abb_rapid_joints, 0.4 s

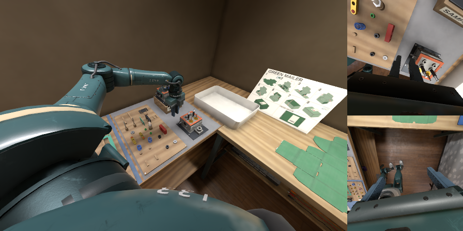R joints -13 131 40 98 -46 102 -148, 367 -310 493, 0 0 -100, 0 -100 0, 110. L joints 89 57 -102 85 -90 77 113, 504 360 138, 0 0 -100, 100 -8 0, 22. Torso joints 475. Base. Head 38 42. Camera 95 52 580, 58 46 -67, 62 -79 0
T_ROB_R: MoveAbsJ [-13.1,131.4,39.9,97.8,-46.1,101.8,-147.7], vmax, fine, tool0;
T_ROB_R: g_MoveTo 110.0;
T_ROB_L: MoveAbsJ [88.6,57.0,-101.6,84.7,-89.8,77.1,113.0], vmax, fine, tool0;
T_ROB_L: g_MoveTo 21.7;
Set_torso [475.4];
Set_base [0.0,0.0,0.0];
Set_head [38.0,42.1];

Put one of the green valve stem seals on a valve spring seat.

T_ROB_L: MoveAbsJ [85.9,71.8,-102.4,92.3,-92.1,74.1,116.1], vmax, fine, tool0;
Set_base [0.0,-0.1,0.0];
Set_head [37.9,42.0];
